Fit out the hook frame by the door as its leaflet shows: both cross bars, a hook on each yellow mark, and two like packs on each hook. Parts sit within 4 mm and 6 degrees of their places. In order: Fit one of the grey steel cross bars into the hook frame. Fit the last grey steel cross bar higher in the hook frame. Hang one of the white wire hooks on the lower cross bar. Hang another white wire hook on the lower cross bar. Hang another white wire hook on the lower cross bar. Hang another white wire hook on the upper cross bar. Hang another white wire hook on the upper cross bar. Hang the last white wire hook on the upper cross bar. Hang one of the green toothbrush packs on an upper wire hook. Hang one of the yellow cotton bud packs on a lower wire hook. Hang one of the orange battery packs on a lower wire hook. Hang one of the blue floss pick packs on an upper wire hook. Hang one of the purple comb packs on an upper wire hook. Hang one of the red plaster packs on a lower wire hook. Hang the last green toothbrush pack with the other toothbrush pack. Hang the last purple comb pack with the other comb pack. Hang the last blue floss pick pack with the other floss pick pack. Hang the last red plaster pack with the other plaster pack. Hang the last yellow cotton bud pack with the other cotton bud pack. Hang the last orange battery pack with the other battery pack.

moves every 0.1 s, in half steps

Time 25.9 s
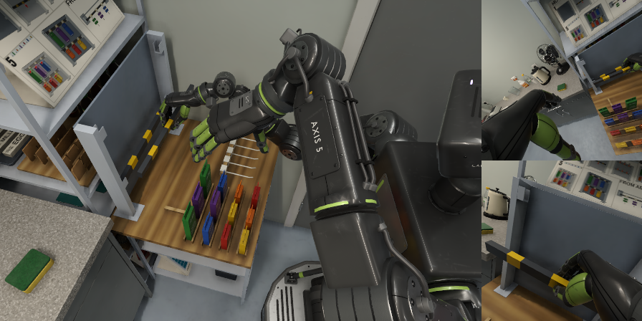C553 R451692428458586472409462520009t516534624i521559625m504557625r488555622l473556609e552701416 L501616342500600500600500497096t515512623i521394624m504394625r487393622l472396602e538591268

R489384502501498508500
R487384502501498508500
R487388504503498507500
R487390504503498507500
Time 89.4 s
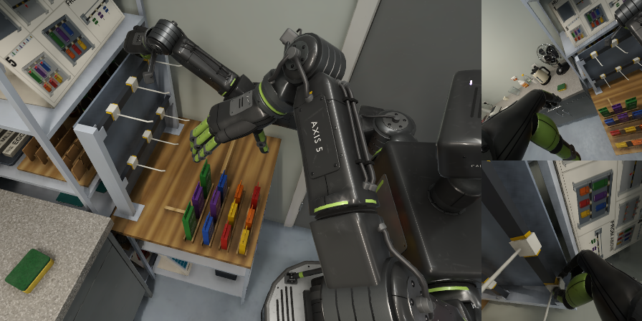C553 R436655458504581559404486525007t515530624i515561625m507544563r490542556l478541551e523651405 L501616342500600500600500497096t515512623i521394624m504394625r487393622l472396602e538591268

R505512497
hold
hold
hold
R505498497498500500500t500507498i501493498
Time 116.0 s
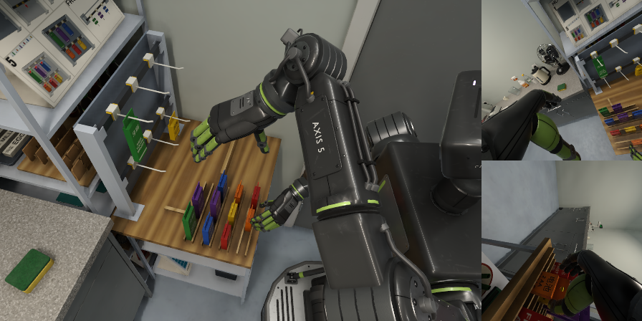C553 R525740371425563520473499404062t515508624i521585626m504585626r488586622l472588609e639713396 L501616342500600500600500497096t515512623i521394624m504394625r487393622l472396602e538591269

R492508501
R483514503500500498500
R477518504
R477518504500500498500
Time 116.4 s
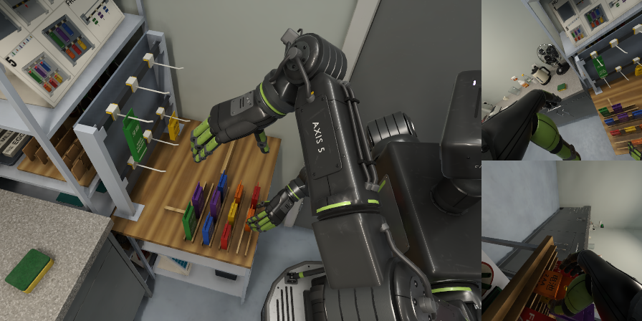C553 R522743371426564520473500404062t515508624i521585626m504585626r488586622l472588609e635715397 L501616342500600500600500497096t515512623i521394624m504394625r487393622l472396602e538591269

R481516503
R489510502t500510500i500490500m500495500r500490500l500494500
hold
R500500498500500502500t500504500i500495500m500495500r500495500l500494500
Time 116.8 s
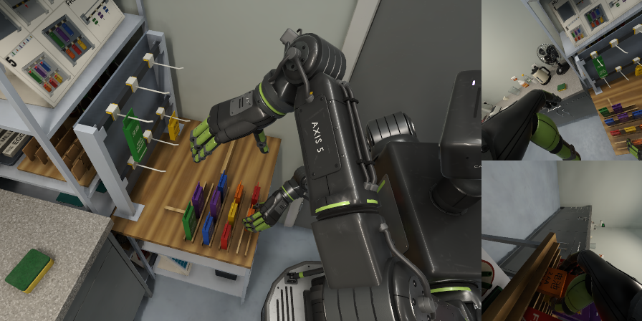C553 R519746372426565520473500404051t515514625i521579626m504582626r487578622l472583609e632716398 L501616342500600500600500497096t515512623i521394624m504394625r487393622l472396602e538591269

Rt500498500i500502500m500494500r500497500l500495500
R502498498t500501499i500497499m500499499r500496500l500494500
Rt501509499i500493499m500498499
Rt501516498i500490499m500497499
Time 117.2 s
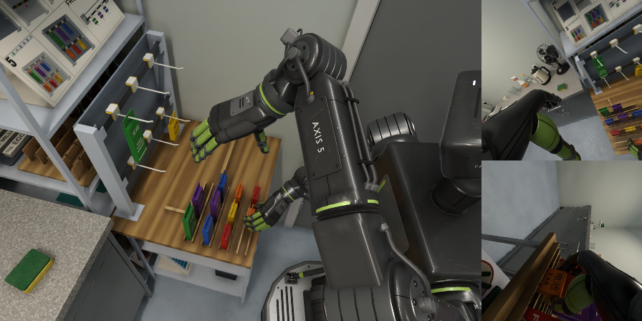C553 R519746372426564520473499404050t515514624i521578625m504579625r488574622l472576609e633716398 L501616342500600500600500497096t515512623i521394624m504394625r487393622l472396602e538591269

Rt501517498i500490499m500496499
R500492498t501517497i499489498m500494499r500499500l500498500
R500482498i499488498r500498500
R500464498e497504495
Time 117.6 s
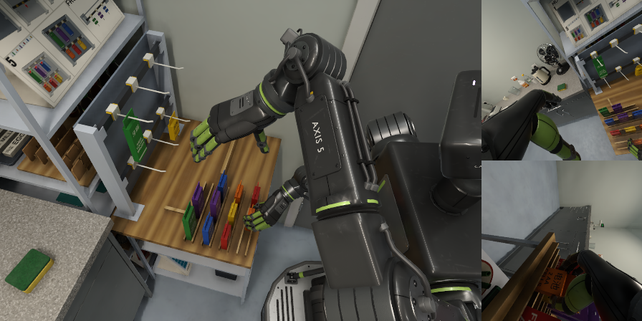C553 R519745372426564520473499404047t515516624i521578625m504578625r488572622l472575609e633716398 L501616342500600500600500497096t515512623i521394624m504394625r487393622l472396602e538591269

R498444500e489506494
R489428504501500496500e467514502
R476416510499500492500e434524515
R461410516496500487500e395528530
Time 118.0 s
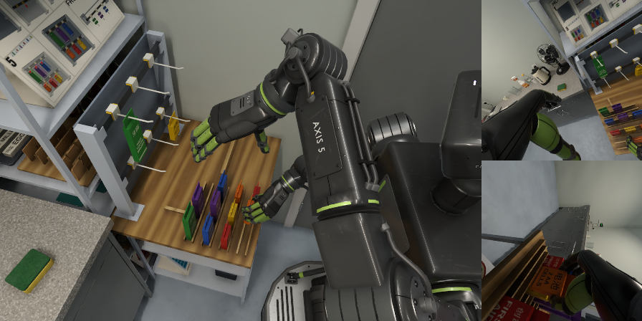C553 R517731373428566520474500404047t515516624i521578625m504578625r488571622l472574609e626719399 L501616342500600500600500497096t515512623i521394624m504394625r487393622l472396602e538591269

R448406521495500483500e358524544
R439404526495500481500e339508549
R436408527495500481500e336490547
R432418529496500485500e351474539
